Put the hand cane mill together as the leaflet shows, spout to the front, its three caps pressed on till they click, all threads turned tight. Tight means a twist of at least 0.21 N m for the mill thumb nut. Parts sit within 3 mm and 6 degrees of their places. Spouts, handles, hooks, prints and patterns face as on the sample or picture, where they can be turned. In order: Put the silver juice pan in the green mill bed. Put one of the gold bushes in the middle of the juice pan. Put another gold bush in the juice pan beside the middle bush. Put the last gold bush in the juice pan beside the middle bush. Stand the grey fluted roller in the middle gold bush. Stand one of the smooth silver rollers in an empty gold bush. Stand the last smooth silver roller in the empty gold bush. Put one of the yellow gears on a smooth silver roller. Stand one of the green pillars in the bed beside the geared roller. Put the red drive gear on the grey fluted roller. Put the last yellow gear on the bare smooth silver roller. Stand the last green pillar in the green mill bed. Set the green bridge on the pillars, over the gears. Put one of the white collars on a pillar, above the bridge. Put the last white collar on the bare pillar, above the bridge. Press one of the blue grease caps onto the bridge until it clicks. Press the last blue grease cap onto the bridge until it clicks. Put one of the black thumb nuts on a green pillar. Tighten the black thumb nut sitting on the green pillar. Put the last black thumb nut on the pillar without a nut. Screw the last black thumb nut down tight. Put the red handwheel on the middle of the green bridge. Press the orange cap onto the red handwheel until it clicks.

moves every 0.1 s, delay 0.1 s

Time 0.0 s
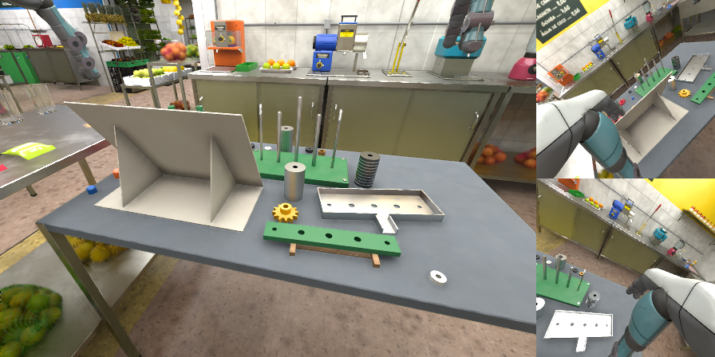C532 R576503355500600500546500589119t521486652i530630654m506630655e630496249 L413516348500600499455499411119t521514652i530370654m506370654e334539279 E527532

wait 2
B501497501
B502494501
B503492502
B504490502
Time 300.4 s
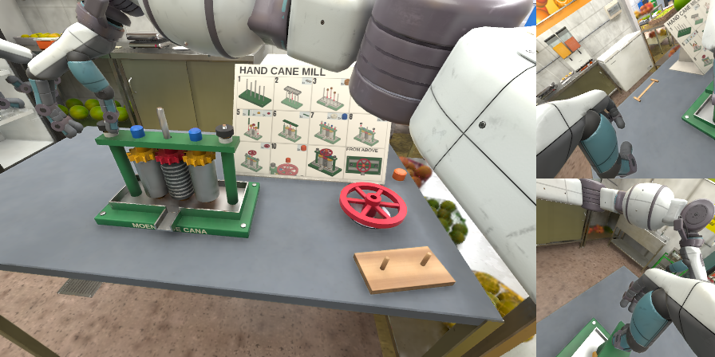C536 R412547357500600496401499486049t528517654i533587655m509587654e534510316 L367547384500600500461500408017t525468634i525416636m509446593e334523254 E507536

R490503525t493513499e474508498
R505503529t491510499e488508500
R519505522t488502499e507506503
R527504510t485493501e525500504
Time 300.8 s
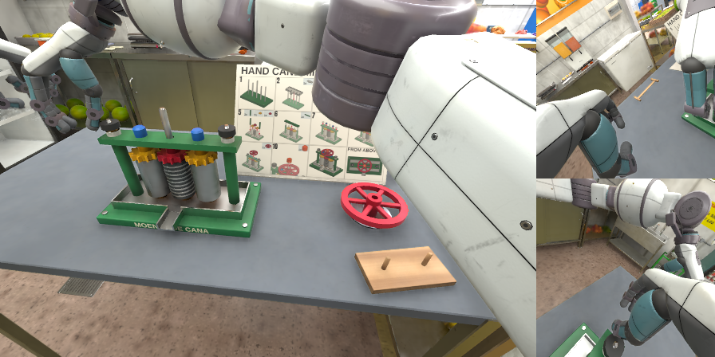C536 R410547364500600495401499487026t529541651i533587655m509587654e530512316 L367547383500600500461500408017t525468634i525416636m509446593e335523254 E508536

R528502494t488486502
R521502484t490475505
R509502479t496465508
R497503480t499458509
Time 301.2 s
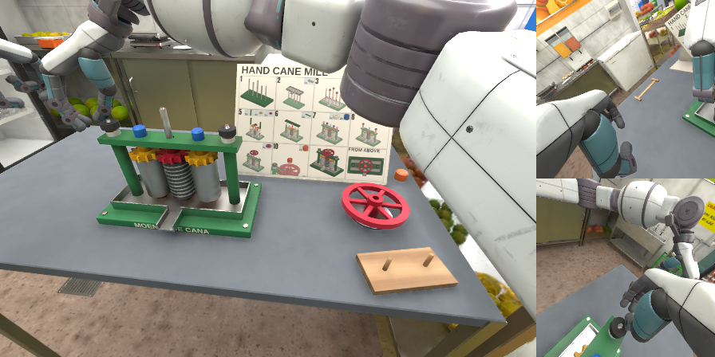C536 R416547361499600496401499486009t508558643i533587655m509587654e539511316 L367548384501600500461500408017t525468634i525416636m509446593e335523254 E507536

R487502485t507454510
R483504495t514454508e481501498
R486505511t521459506e476502497
R496506521t525466504
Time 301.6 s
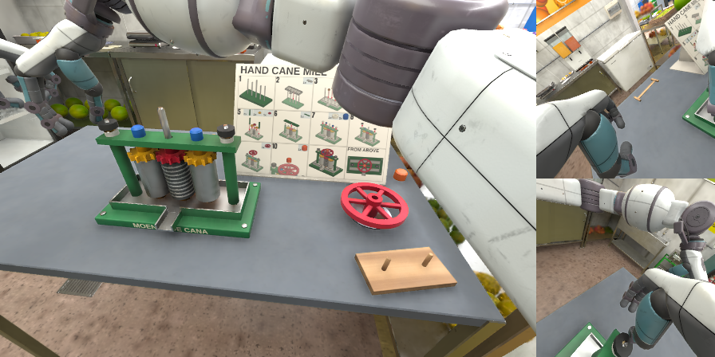C536 R409547358500600497401499484036t501530650i533587655m509587654e530511315 L367548384500600500461500408017t525468634i525416636m509446593e335523254 E508536

R511507524t525473502
R524507519t524475501
R533507508t518474501
R536506498e542501507 Le500501500
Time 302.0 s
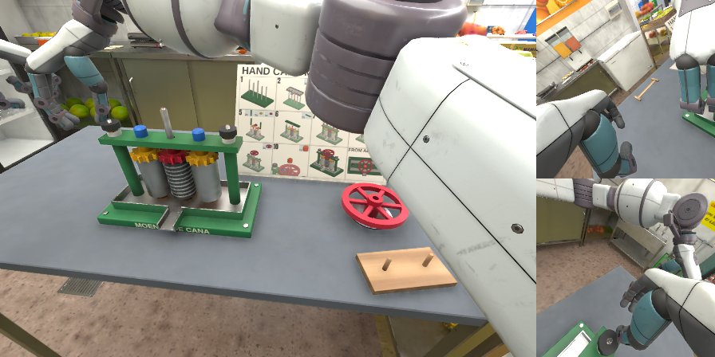C536 R411547365500600496401500485029t523537651i533587655m509587654e531512316 L367548384501600500461500408017t525468634i525416636m509446593e335523254 E507536

R535505492t515458503e543498505
R531504491t517447504
R524504493t519438506
R521504495t523431506
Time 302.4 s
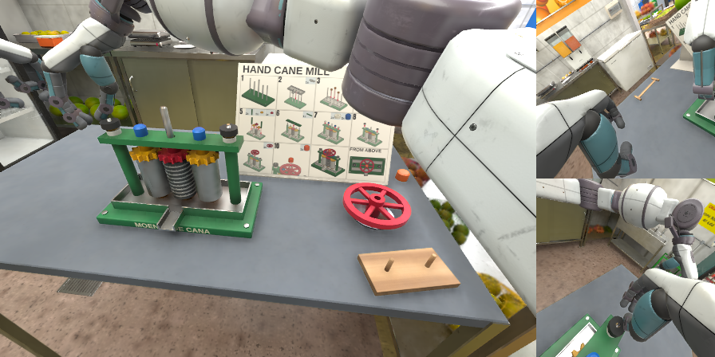C536 R417546363499600497401499485010t515557645i533587655m509587654e540511316 L367548383501600499461500408017t525468634i525416636m509446593e336522254 E507536

hold
hold
Rt515465510i500496500m500498500
Rt510479508i500493500m500494500
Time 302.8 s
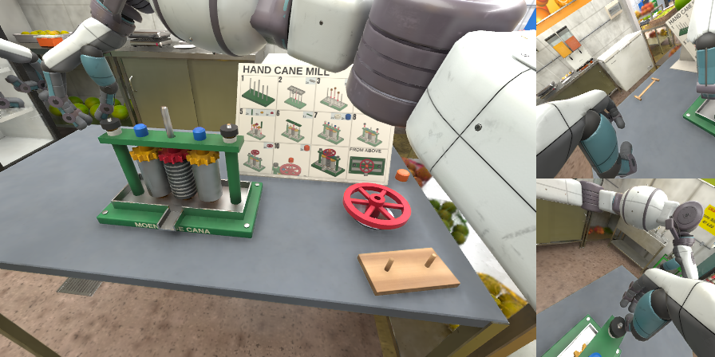C536 R417546362498600497401498484010t513556646i533587655m509587654e540511316 L367548383501600500461500408017t525468634i525416636m509446593e336523254 E507536

Rt509482508i500490500m500491500
Rt509479509i500494499m500490500
Ri500494499m500495500
Rt509473512i500499500m500499500
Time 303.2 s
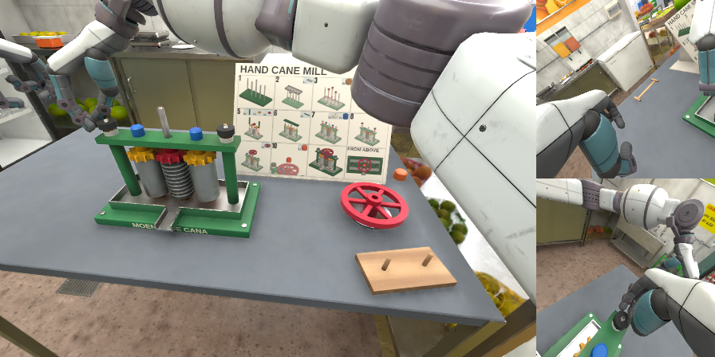C536 R419547362499600496401498485000t512569641i533577654m509580655e541511316 L367548383500600499461500408017t525468634i525416636m509446593e335522254 E508536

Rt509478511i500497500m500496498
Rt503472511i500499500m500495499
Rt505466512
Rt507460513
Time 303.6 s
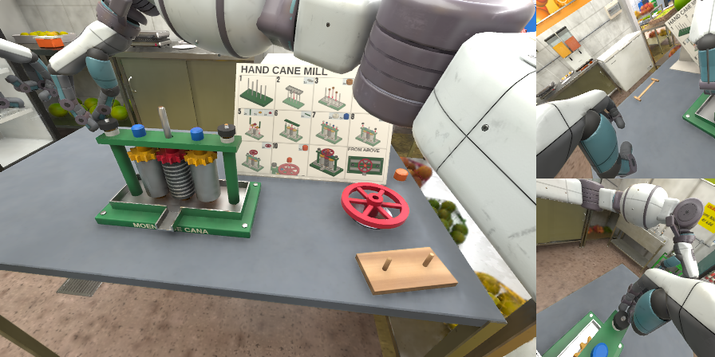C536 R419547362499600496401498485000t512570642i533575654m509580656e541511316 L367548383501600500461500408017t525468634i525416636m509446593e335522254 E508536

Rt509454514
R511501498499504499500t512450514
R512502499499513499500t515446513
R512502499500520498500t518441512
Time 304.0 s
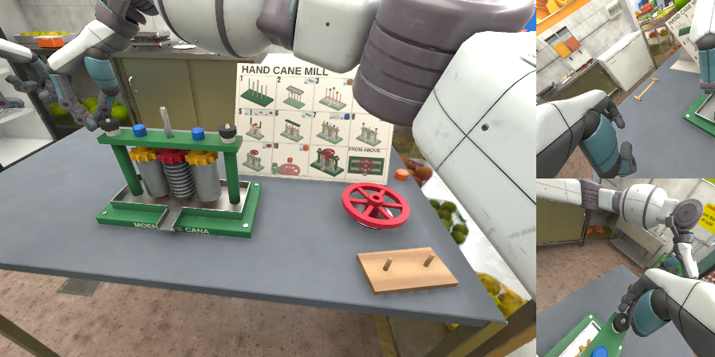C536 R419547362499600495401498489000t511566643i533575654m509577655e543510316 L367548383501600500461500408017t525468634i525416636m509446593e335523254 E508536

R513502497500523498500t521437512e526476494
R514503497499523498500t523435511m500498499e524476493
R515503496499523498500t525435510e522484495
R515503494499524498500t525434510e521487495
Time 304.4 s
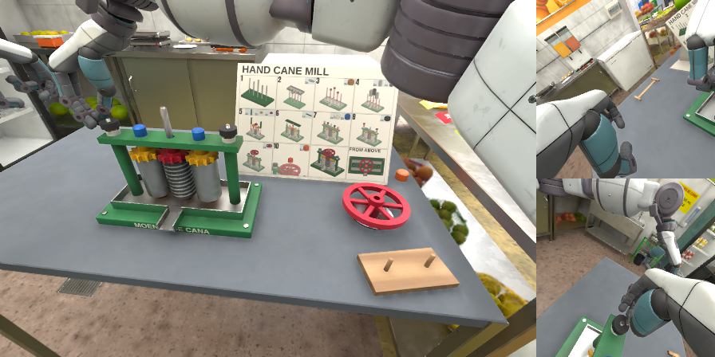C536 R419547364499600496402500521000t516564644i533575654m509577655e548502314 L367549383501600499461500408017t525468634i525416636m509446593e336522254 E507536

R515503492500523498500t525434510e518490496
R514503489500523498500e515495498
R513503487499523498500t521433509e511492497
R512504486499522498500t518432509i500499500e507494498
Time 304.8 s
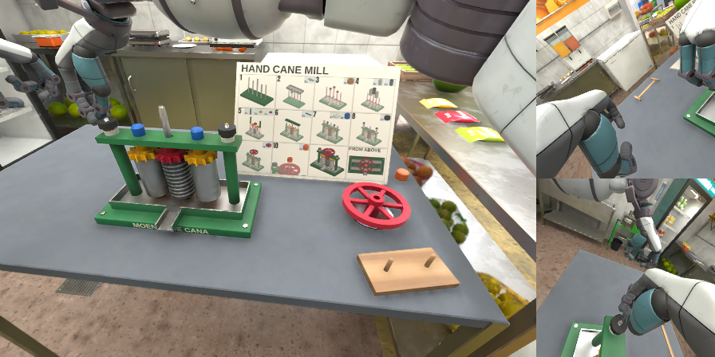C536 R419546364499600496415501553000t525566644i534576654m509576655e550498312 L367548383501600499461500408017t525468634i525416636m509446593e335522253 E507536

R511504486499521498500e504494498
R509507487500521498500t514435509e500499500
R505515494500522497500t502451504e495501500
R500513500499522497500t485513501m500497499e489503501
